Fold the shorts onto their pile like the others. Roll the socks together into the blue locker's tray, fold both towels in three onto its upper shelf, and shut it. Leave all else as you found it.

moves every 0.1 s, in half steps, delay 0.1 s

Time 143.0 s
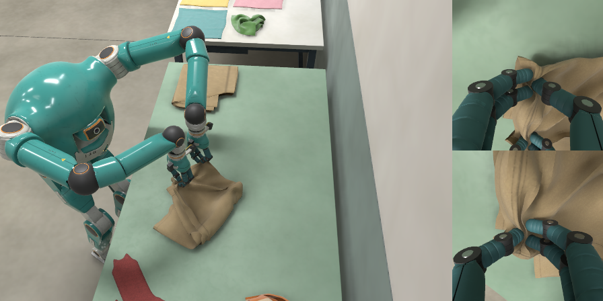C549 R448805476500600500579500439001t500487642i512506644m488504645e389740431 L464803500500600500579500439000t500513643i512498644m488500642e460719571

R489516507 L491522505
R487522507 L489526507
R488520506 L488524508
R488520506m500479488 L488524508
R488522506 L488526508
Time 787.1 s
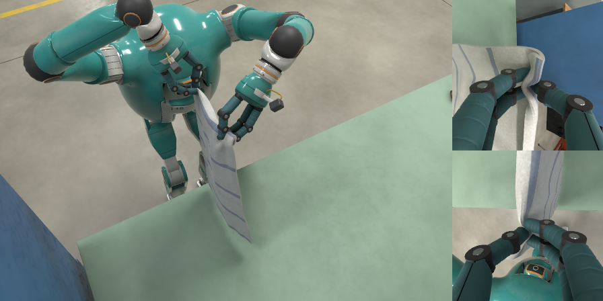C553 R467671428538593502418534455000t500493645i512504646m488505647e381655436 L486673392444563447438425476000t500510646i512496647m488497645e533674486

R503508503503498501500 L503520501506500498500
R503508503 L503520503506500498500
R503508503 L505520503505500496500
R505510503501500502500 L507522502505502496500
R513520506 L512528505504502494500
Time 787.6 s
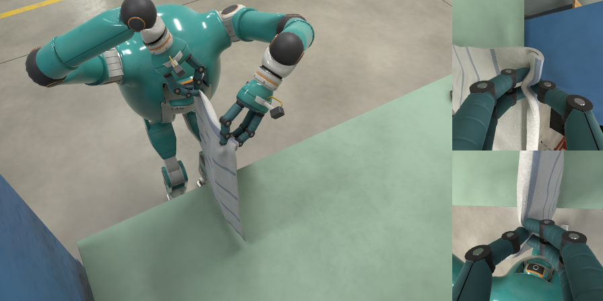C553 R469674429536593503417534455000t500493645i512504646m488505647e382656435 L488679393445568451436428472000t500510646i512496647m488497645e534675486

R522532510503500503500 L520534508506500494500
R527538512 L525536511508500491500
R527538512503500501500 L525538513508500491500
R525540513503500503500 L523538513508502491500
R525538513 L523538512508502491500
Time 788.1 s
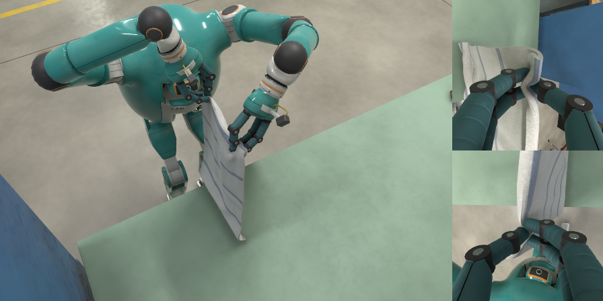C553 R475683432534594505417533455000t500493645i512504646m488505647e386658432 L494689396450574456431435469000t500510646i512496647m488497645e538678487

R527538512503500501500 L523538512508500491500
R525538513503498503500 L523538512508500491500
R525540513 L523538513508500491500
R527538512501500502500e518502498 L525538511508502491500
R527538512501500504500e521500500 L525538511508502491500
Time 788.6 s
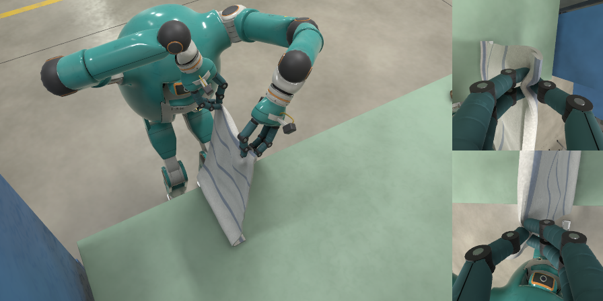C553 R482694436532595507416532455000t500493645i512504646m488505647e391660431 L500699399456581461426443465000t500510646i512496647m488497645e542681489

R525538513 L525538513508500491500
R530542513503500501500 L528540514506500492500
R535542516 L530542515506500492500
R537542517504500499500 L533542517508502491500
R535542518 L535540518508502491500
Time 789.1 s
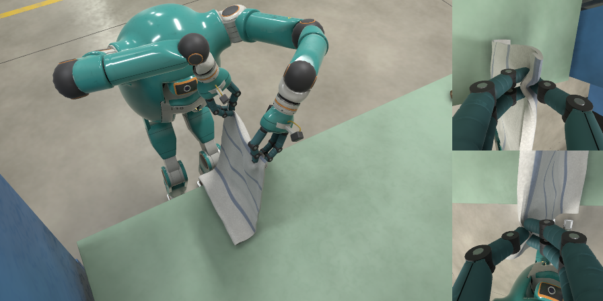C553 R491707441531595510416532456000t500493645i512504646m488505647e399663429 L509712404463587468421452462000t500510646i512496647m488497645e547684492

R535544518502500499500 L533542517508500491500
R535542518502500499500 L533542517506500492500
R537542517504500501500 L533542519506500492500
R535542516 L535542518508500491500
R535544516502500499500 L535542516508500491500
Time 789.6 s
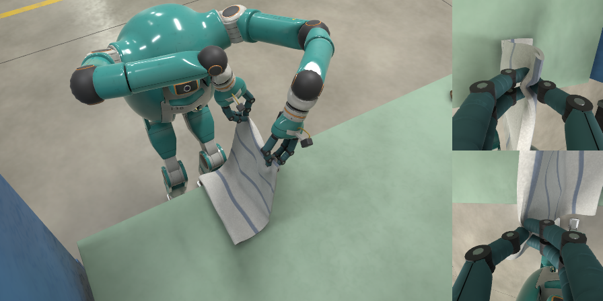C553 R501718446530595512416532457000t500493645i512504646m488505647e408667428 L519723408470592473418461459000t500509646i512496647m488497645e552688495

R535544518502500499500e535510503 L533542517508502491500
R537542517 L533542519508502491500
R537542517502500499500 L533540519506500492500
R535544518504500499500 L533542517506500492500
R535544518 L535544516508500491500
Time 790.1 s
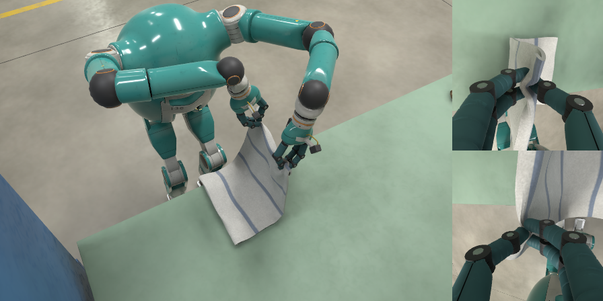C553 R511731451530594514416533457000t500493645i512504646m488505647e418671429 L528735413477595479415470457000t500509646i512496647m488497645e556692498

R535542516502498499500 L533542517508500491500e509506510
R535542516504498499500 L533542517506500492500e510504511
R535540518 L533538517506500494500t500469481
R535534518501500497500 L535534518504500494500
R535534518501502496500 L535534518504500494500
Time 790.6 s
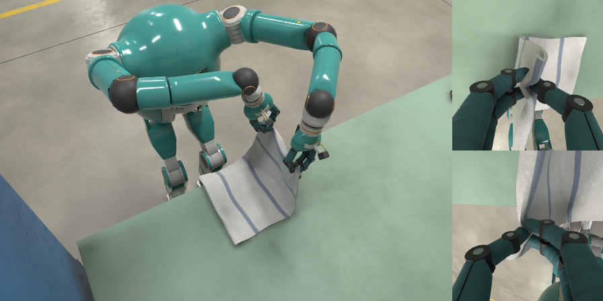C553 R520741456531594516417535457000t500493645i512504646m488505647e428678431 L538746418483597484413478456000t500509646i512496647m488497645e559694501

R535534518501502496500 L533534517505500496500
R535534518501500496500 L533534517505500496500
R537536517503500497500 L535534518505500496500
R535536516503500497500 L535534518505502496500
R535534516501500496500 L535534516504500494500
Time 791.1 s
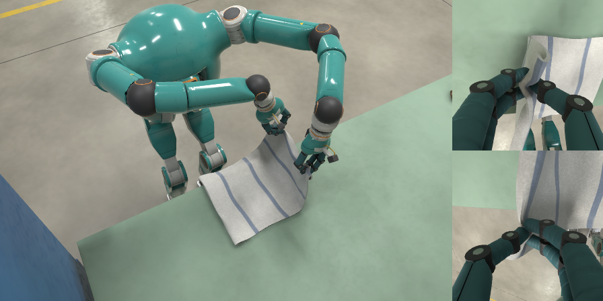C553 R529750460534592518418538458000t500493645i512504646m488505647e437684433 L546754423486598489412483455000t500509646i512496647m488497645e562698504

R535534518501500496500e528518516 L533532517504500494500
R535534518 L533534517505500496500
R535534518501500497500 L535534516505500496500
R535536518503500495500 L535536518505500496500
R535536518 L533534519505500496500
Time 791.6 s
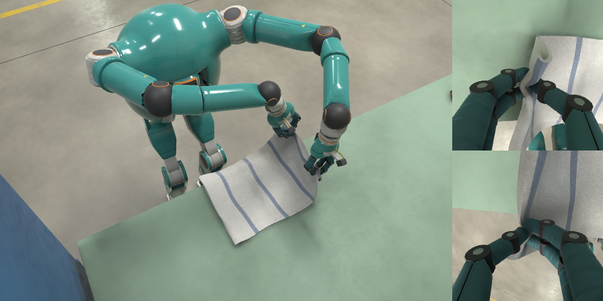C553 R539759465537591519419541458000t500493645i512504646m488505647e446691438 L556764427490599493412488455000t500509646i512496647m488497645e564701506

R535536518501500497500 L533532519504500494500
R535534518501500496500 L533534517504500494500
R532532515 L530532515503500497500
R520520508 L520520510
R508506504
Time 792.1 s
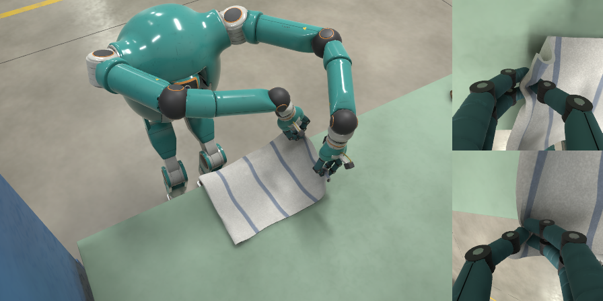C553 R547768469538590520420543458000t500493645i512504646m488505647e453699444 L564772432493600496411492454000t500509646i512496647m488497645e566705508

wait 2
R500500500
hold
B500501500
B500506500
L500500500502500499500 B500513500
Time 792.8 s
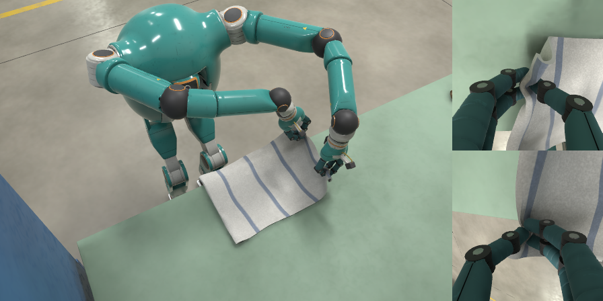C553 R548768470539590520420544459000t500493645i512504646m488505647e454699444 L564771432493600496411493454000t500509646i512496647m488497645e567705509

B500519500
L505502503500500500500 B500525500
B500529500
B500532500
L500500500 B500534500
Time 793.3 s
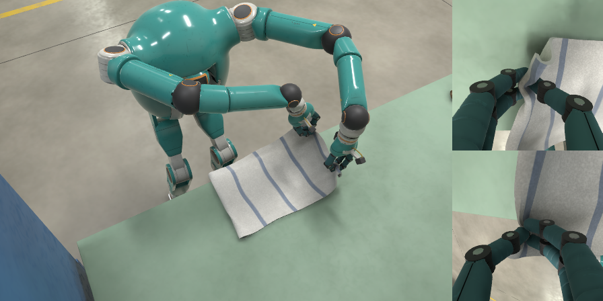C553 R558768475539590520420543459000t500493645i512504646m488505647e466699450 L575772437494600497411493454000t500509646i512496647m488497645e579704515

B500534500
B500533500
B500531500
B500528500
B500523500
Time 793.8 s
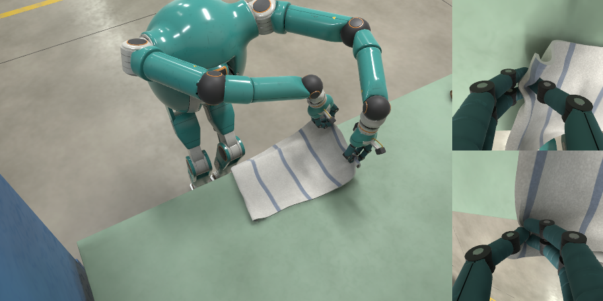C553 R575768484539590520420543458000t500493645i512504646m488505647e482699458 L591772446494600497411493454000t500509646i512496647m488497645e594704523

R497500499502500499500 B500518500
B500512500
hold
hold
R497498499
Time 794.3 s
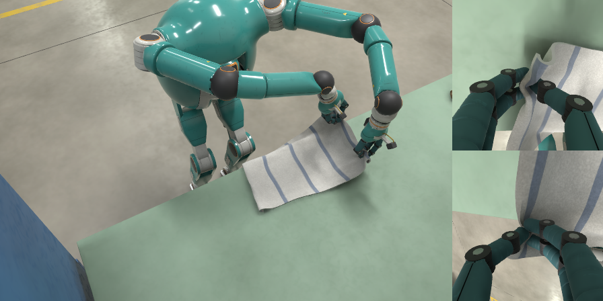C553 R581768487539590520420544459000t500493645i512504646m488505647e486699460 L597772449494600497411493454000t500509646i512496647m488497645e599705525

hold
hold
hold
hold
R500500500
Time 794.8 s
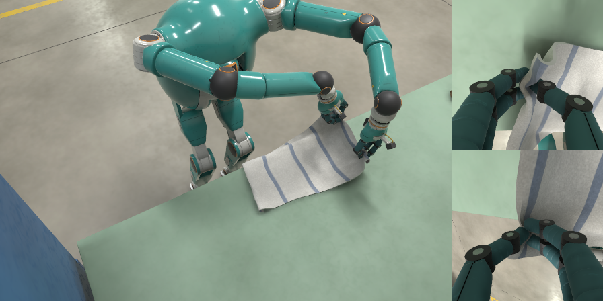C553 R581768487539590520420544459000t500493645i512504646m488505647e486699460 L597772449494600497411493454000t500509646i512496647m488497645e599704525

hold
hold
hold
hold
hold
